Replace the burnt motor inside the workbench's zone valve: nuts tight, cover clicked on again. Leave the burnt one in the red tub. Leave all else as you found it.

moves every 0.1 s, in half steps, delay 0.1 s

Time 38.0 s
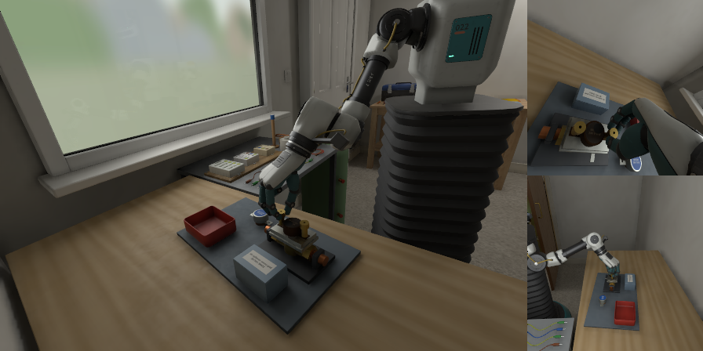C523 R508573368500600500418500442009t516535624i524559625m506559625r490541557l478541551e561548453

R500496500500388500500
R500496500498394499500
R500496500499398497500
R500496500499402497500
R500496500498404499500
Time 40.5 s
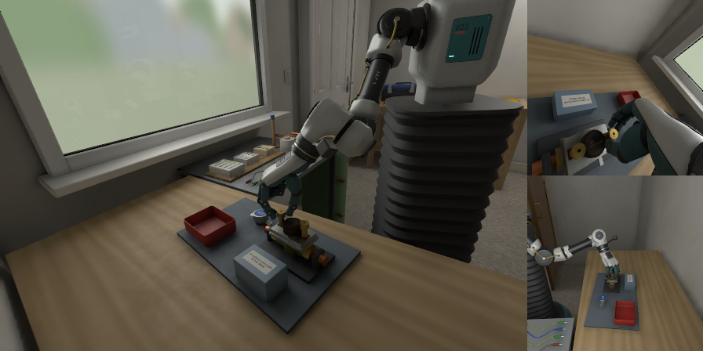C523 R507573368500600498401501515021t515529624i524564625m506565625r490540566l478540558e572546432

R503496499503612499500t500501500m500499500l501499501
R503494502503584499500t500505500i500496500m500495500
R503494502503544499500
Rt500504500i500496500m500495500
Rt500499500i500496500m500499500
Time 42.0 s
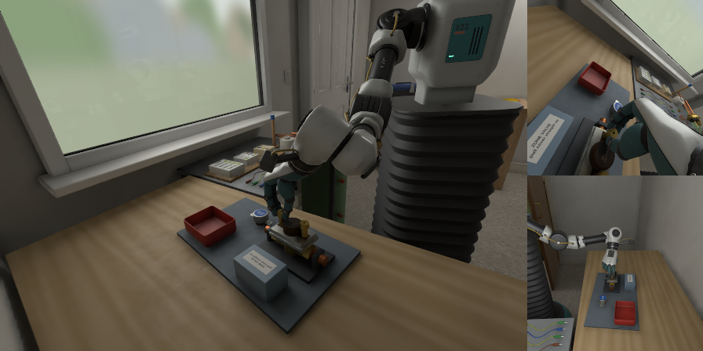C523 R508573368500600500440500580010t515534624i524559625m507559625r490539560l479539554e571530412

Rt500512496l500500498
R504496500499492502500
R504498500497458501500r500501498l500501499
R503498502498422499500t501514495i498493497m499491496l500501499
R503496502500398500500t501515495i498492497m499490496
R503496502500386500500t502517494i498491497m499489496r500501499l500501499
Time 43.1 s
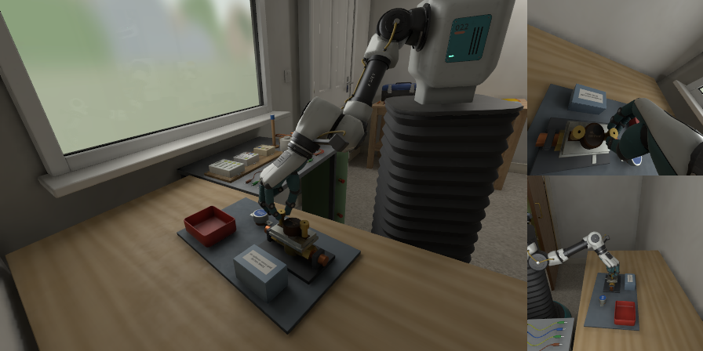C523 R508573368500600500413500451010t515534624i524558625m506559625r490542556l478542551e565549448

R502496501500384500500t501515495i499493497m500492496r500501500
R502498501498386499500t501517494i499492497m500491496
R502498501498392499500t501518494m499490496
R502496501498400499500
R502496501500402500500
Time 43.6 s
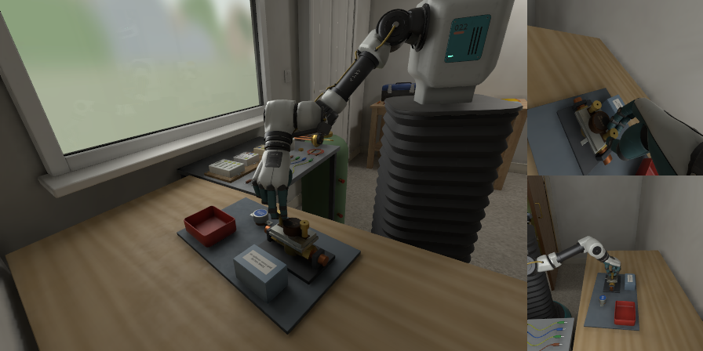C523 R508573368500600500489500401009t515534624i524558625m505559625r490543556l478542551e547538461

R502498501501404498500
R501498498501402498500
R501498498500400500500t501515495i498493498m500492496
R503496499498430499500t500506498i499497499m500497499
Rt499499500i500501500m500501500
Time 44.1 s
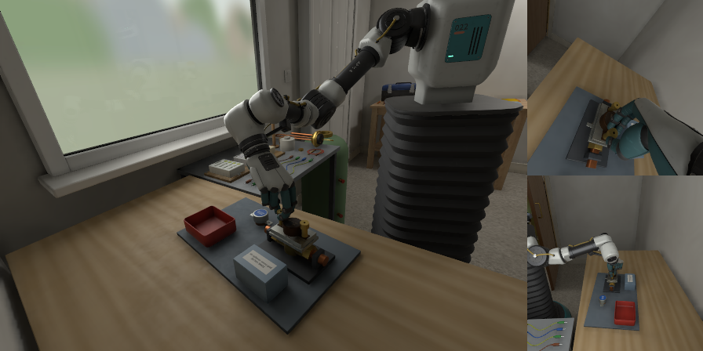C523 R507573368500600500562500422009t516534624i524559625m505558625r490543556l478542551e543528443

R503498502500526500500t499498500i500503500m500504500
R503498502502570501500t499497500i500504500m500505500
R505496503500592500500
R506494501499596502500
R504496500499596502500t500499500i500501500m500502500r500498503l500499501
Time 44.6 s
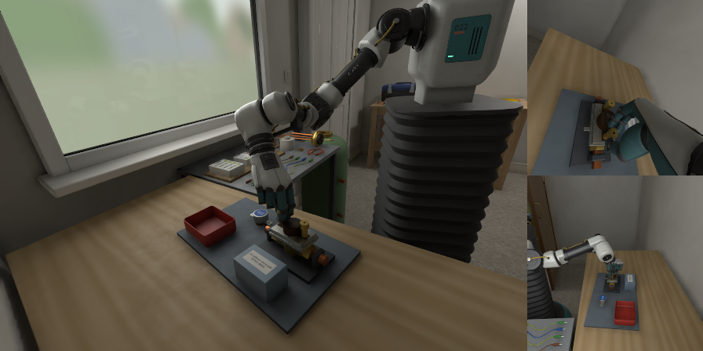C523 R507573368500600500515500401018t515530624i524563625m505563625r490543556l478542551e544534458

R506498499500598500500t500499500i500501500m501501500r500498506l501498505
R504498498498602499500i500501500m501501500r500500505l500499504
R504498498500606500500t500499500r500500503l500500504
R503498499500612500500r500500502l500499504
R503496499500616500500r500500502l501499504
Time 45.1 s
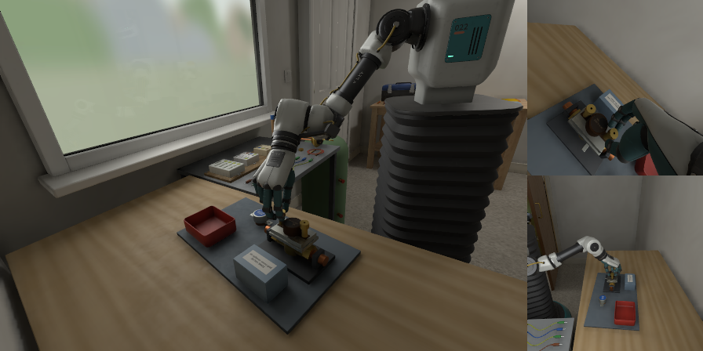C523 R508573368500600499441500419020t515529624i524564625m506564625r490541562l478540556e554544459

R503498499503618499500r500500502
R503498499503618499500r500500502
R503498499503616499500
R503498499503616499500r500499501
R504498500503616499500r500499501
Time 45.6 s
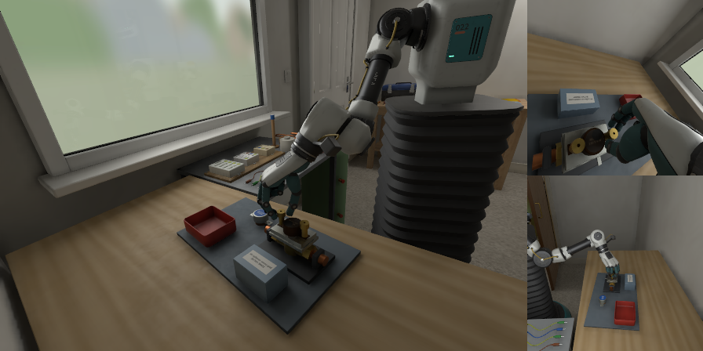C523 R508573368500600498400501506020t515529624i524564625m506564625r490541565l479539559e571548437

R504496500503612499500r500499501
R504496500503610499500t500501500
R503494502503582499500t500505500i500496500m500496500
R503494502503544499500
R503494502500514500500t500504500i500495500m500496500
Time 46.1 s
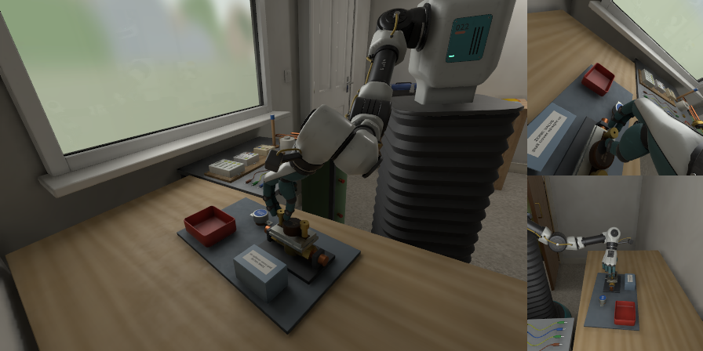C523 R508573367500600500438500579016t515532624i524562625m506563625r490540566l479539559e571532413

Rt500504500i500495500m500501500
R503496502t500501500i499500500m500499500
Rt501508497i499497498m500496498r500500499l500500499
Rt501514495i498494497m500493497r500500497l500500497
R503496502500492500500t501508497i499495498m500496498l501500497
R503496502500458500500t501509498i499495499m500496499r500500497
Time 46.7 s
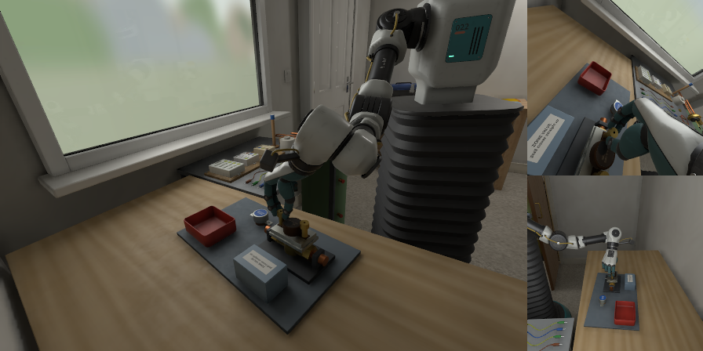C523 R508573367500600500440500580011t515535624i524560625m506561625r490540565l479539558e571531412

R503496502500422500500t501512496i499493498m500494498r500500497l501501498
R503496502500396500500l500500498
R503496502500388500500r500500497l500500498
R501496503499384502500l500500498
R501496503499382502500t500511496r500501497l500501498
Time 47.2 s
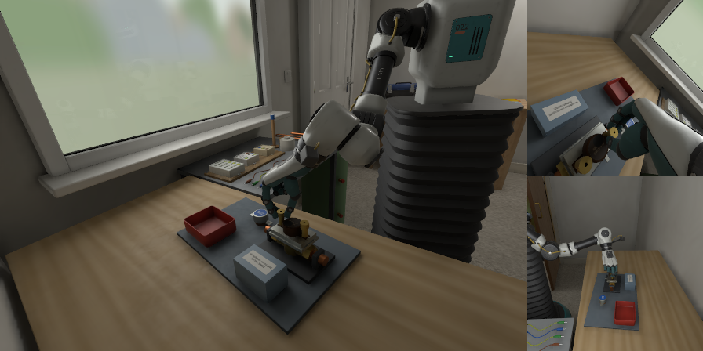C523 R508573368501600500404501529010t516535624i524560625m506560625r490540560l479539554e573544427

R502496501499384502500t500513496l500501498
R502496501500384500500t501515495i498493498
R502496501500384500500t501517494i498492497m499493497r499501499l500501499
R502496501498384499500t502518494
R502496501498388499500r500501499l500501499
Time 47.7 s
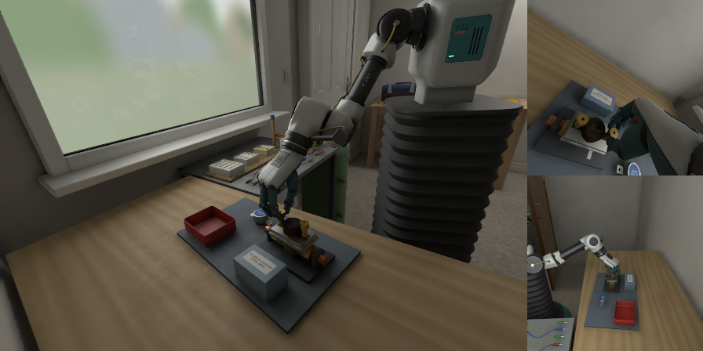C523 R508573368500600501425500434010t515535624i524559625m506560625r490541557l479541552e561548453

R500496500498394499500r500501499
R501496498498400499500
R501496498498404499500
R501496498501402498500
R501496498500400500500
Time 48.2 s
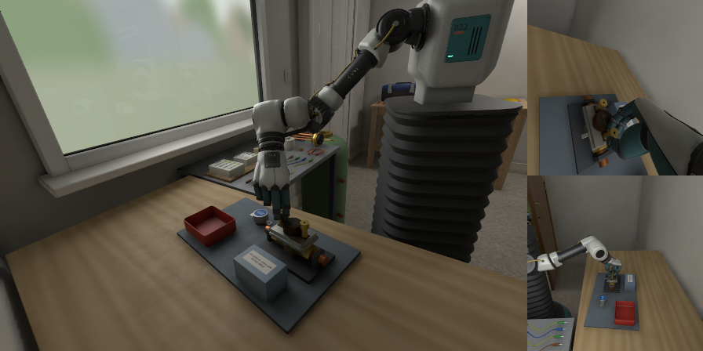C523 R508573368500600500505500400009t515535624i523559625m505560625r490542556l478542551e545536460

R501496498500402500500t501515495i499492498m500494498r500501500
R504496498498430499500t500506498i500497499m500498499
R506496499501472498500t499499500i500501500m500501500r500499500
R504496500500526500500t499498500i499503500m500504500r500499500
R503496502502568501500t499498500i499504500m500505500
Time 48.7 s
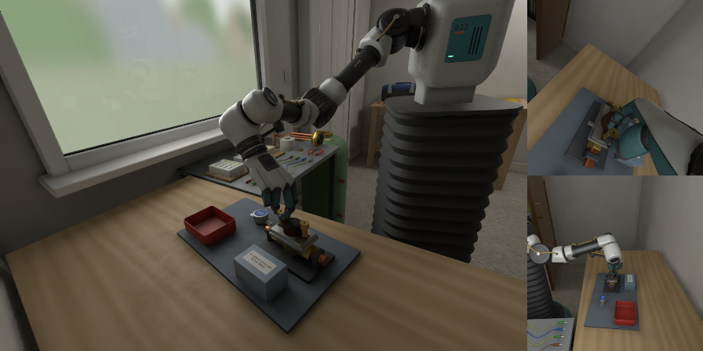C523 R507573368500600499564499423011t516533624i524560625m505559624r490542556l478542551e543528443

R505498503500592500500i500503500m500503500
R506498501500598500500
R504498500498598499500i501500500
R506496499498598499500t500499500r500500501l500500501
R504496500500600500500r500500502
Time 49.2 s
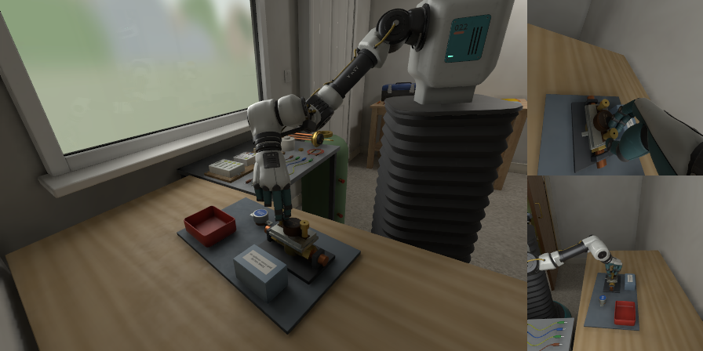C523 R508573368500600500499500400018t515531624i524564625m505564624r490542556l478542551e545536460

R503498499500606500500t500498500i499500500r500498503l500499501
R503498499500612500500i499501500m501501501r500499506l501497503
R503498499502614501500l500499503
R503498499503616499500i500501500r500499503l501499506
R503498499503618499500r500500502
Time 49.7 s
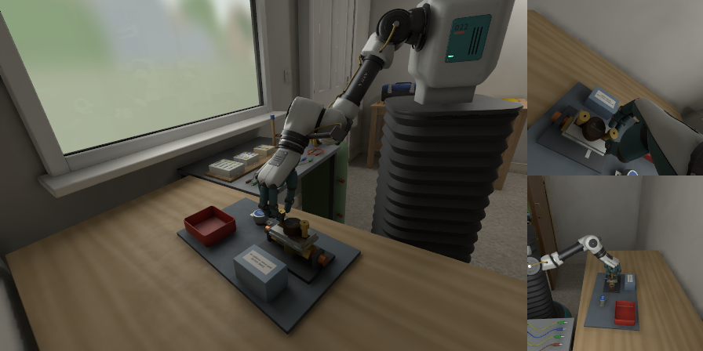C523 R508572368500600499420499440020t515529624i523564625m506565625r490540562l478539554e562548452

R503498499503618499500r500500502l501500504
R503498499503616499500l500500502
R503498499503618499500r500500502
R504496500503614499500
R504496500503610499500t500501500m500498500
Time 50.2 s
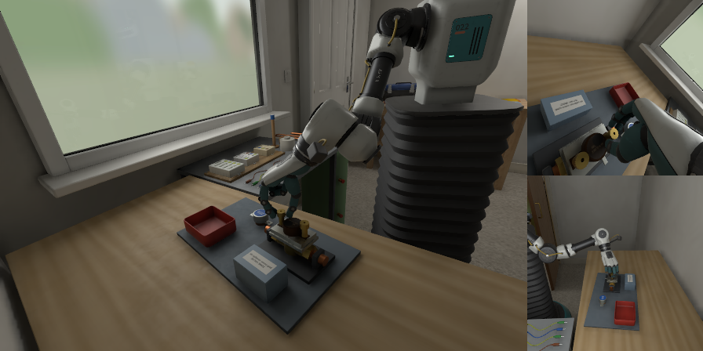C523 R507573368500600499410501544020t515529624i523565625m506565625r490540565l479539560e573540421

R503494502503584499500t500505500i500496500m500495500
R503494502501544498500m500495500
Rt500504500i500496500m500499500
Ri500496500
Rt500499500i500495500
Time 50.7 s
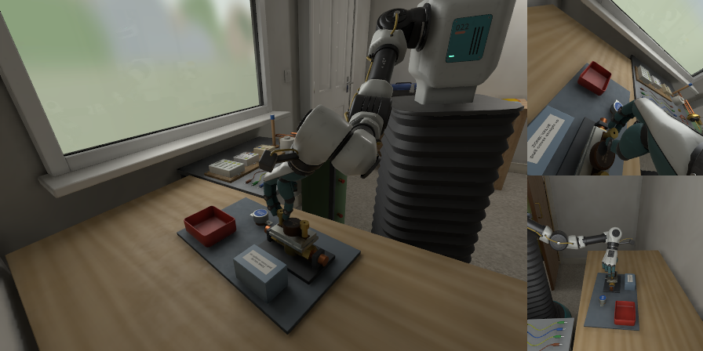C523 R508573368501600500441501580014t515533625i524561625m506562626r490540566l479539560e571530412

Rt501506498i500498499m500496498
Rt501513496i499496498m500492497r500500498l500500498
R504496500500492500500t501510497i499498498m500495498r500500497l501500497
R504496500499458502500t501511497i499496499m500495499
R503496502499422502500t501513496i499494498m499493498r500500497l501501497
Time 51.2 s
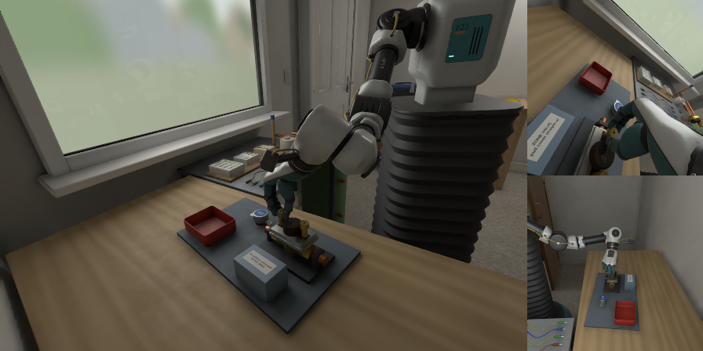C523 R508573367501600500437501578011t515535624i524561625m507560625r490540564l479539557e571531412

R503496502499398502500t501513496i499493498m499492497r500500497
R501496503500388500500r500500497l500500498
R502496501500384500500t500512496m500494497r500500497l500500498
R502496501499382502500l500500498
R502496501499382502500r500501497l500501498
